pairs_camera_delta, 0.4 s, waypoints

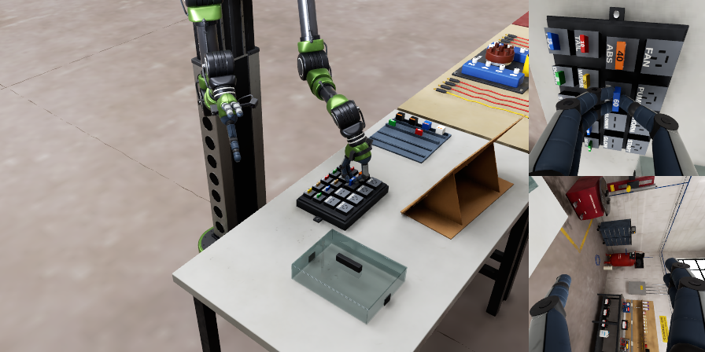R -73 -104 1361, 23 69 -69, 0 -70 -71, 126, tips 0 -75 146, 12 74 147, -12 74 147. L 300 10 1792, -5 77 63, 74 45 -50, 3, tips 0 10 144, 12 -10 145, -12 -10 146. Base. Camera 1966, -4 -81 -58

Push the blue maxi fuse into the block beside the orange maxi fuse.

R: position x=+1 y=+1 z=+0 rotation rx=+0.1 ry=-0.1 rz=+0.1 thumb thumb_x=+0 thumb_y=+0 thumb_z=+0 index index_x=+0 index_y=+0 index_z=+0 middle middle_x=+0 middle_y=+0 middle_z=+0 | L: position x=+0 y=+7 z=+8 rotation rx=+0.3 ry=-0.1 rz=+0.0 grip=-3 thumb thumb_x=+0 thumb_y=-12 thumb_z=-6 index index_x=+0 index_y=+9 index_z=-3 middle middle_x=+0 middle_y=+9 middle_z=-4 | base forward=+0 left=+0 turn_left=+0.0
